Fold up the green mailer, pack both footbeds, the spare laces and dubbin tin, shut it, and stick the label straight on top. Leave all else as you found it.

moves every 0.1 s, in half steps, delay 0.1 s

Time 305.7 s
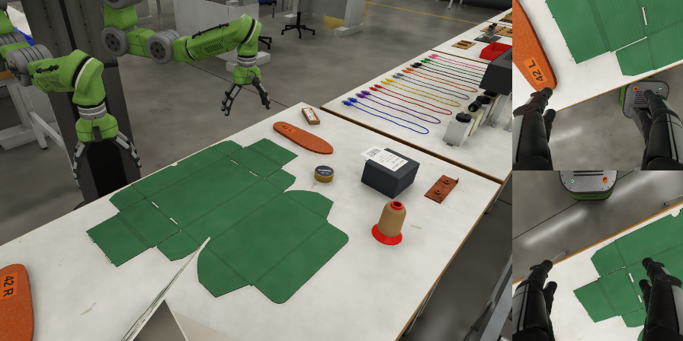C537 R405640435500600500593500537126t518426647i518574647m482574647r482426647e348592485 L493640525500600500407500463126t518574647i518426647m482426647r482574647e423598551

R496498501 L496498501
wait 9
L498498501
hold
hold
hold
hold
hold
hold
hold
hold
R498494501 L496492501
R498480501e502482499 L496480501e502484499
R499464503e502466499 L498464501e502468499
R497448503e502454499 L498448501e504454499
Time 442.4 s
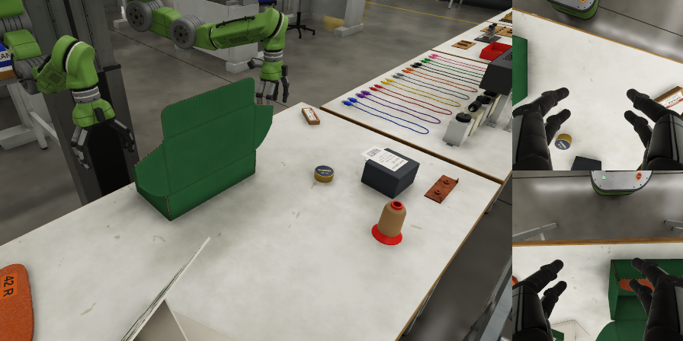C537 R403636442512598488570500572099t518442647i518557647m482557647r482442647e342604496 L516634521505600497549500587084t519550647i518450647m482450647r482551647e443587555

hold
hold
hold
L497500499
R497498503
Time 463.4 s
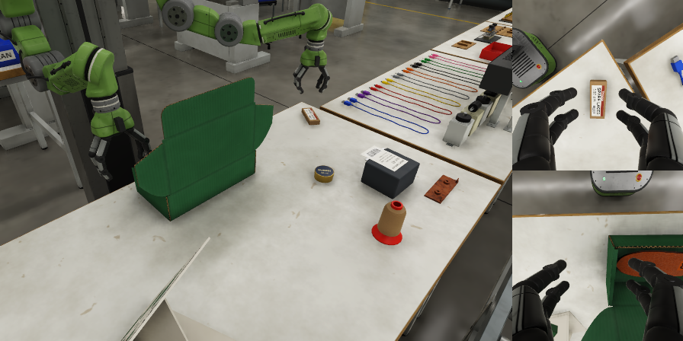C537 R419635431512599488570501572090t518447647i518553647m482553647r482446647e355597487 L553641567500600500598500518060t519538647i518462647m482462647r482538647e476587564

L506562456
L502558468
L500550481
L497548492
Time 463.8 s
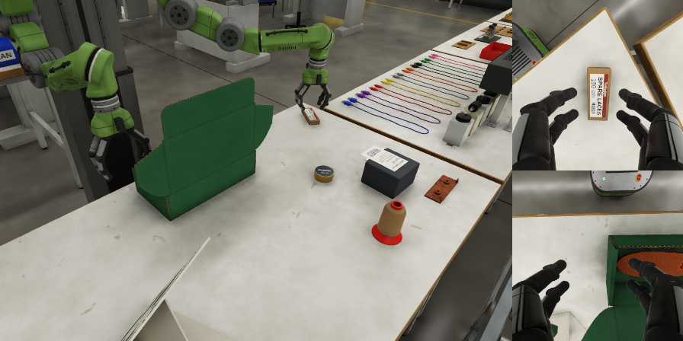C537 R419635431512599488570501572090t518447647i518553647m482553647r482446647e355595487 L555654558499600500598501518060t519538647i518462647m482462647r482538647e478589560

L497542499
L498526501
L498508501
hold
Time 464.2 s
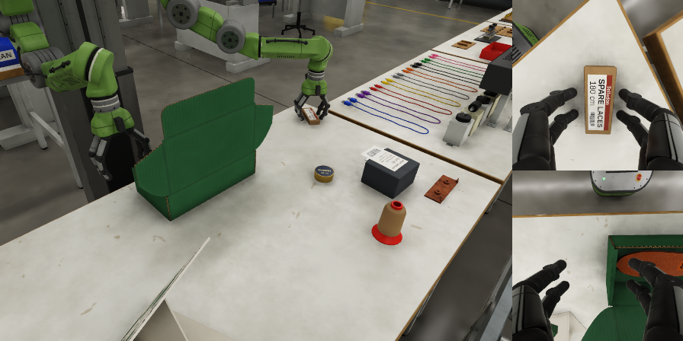C537 R419635431512599488570501572090t518447647i518553647m482553647r482446647e355595487 L555663557500600500598500518060t519538647i518462647m482462647r482538647e478591560

hold
Lt500497500i500503500m500503500r500497500
Lt500491500i500508500m500509500r500491500
Lt500488500i500512500m500512500r500488500
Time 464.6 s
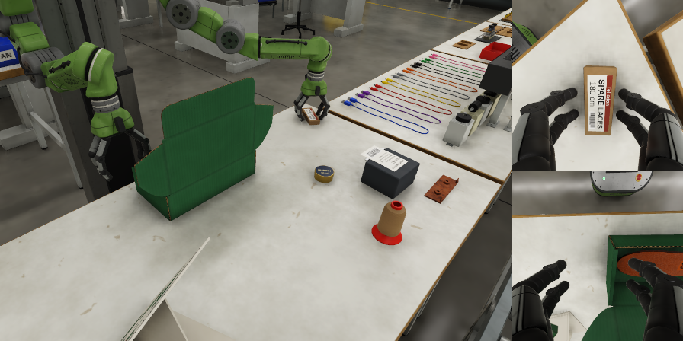C537 R418635431512599488570501572090t518447647i518553647m482553647r482446647e355595487 L555663557500600500598500518058t519537647i518463647m482463647r482537647e478591560

Lt500488500i500512500m500512500r500488500
Lt500487500i500513500m500513500r500487500
Lt500496499i500503499m500503499r500497499
Lt500494497i500511496m500511496r500490496
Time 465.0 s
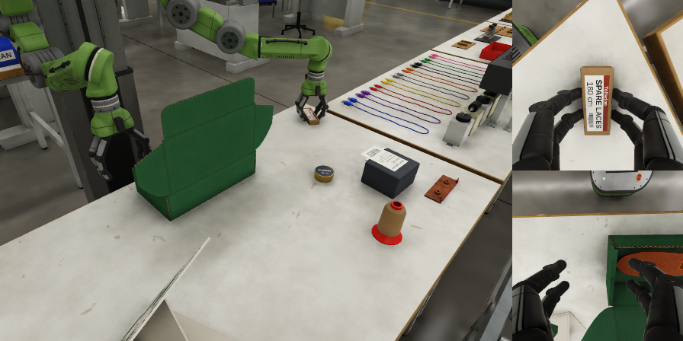C537 R418635431512599488570501572090t518447647i518553647m482553647r482446647e355595487 L555663557500600500598500518038t519525648i518472648m482473648r482527648e478591560

Lt500488495i500520493m500520493r500482493
L498492501t500483494i500526491m500525491r500476491
L498462501i500524492
L497428499
